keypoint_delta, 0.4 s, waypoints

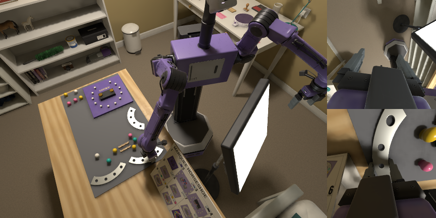R -103 1040 372, 0 100 0, -51 0 86, 42. L 657 754 531, 0 100 0, -98 0 -19, 94. Base. Camera 1060, -2 83 56, 100 3 0

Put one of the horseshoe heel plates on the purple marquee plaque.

R500493501495501508505501491 L500500500 B500500500
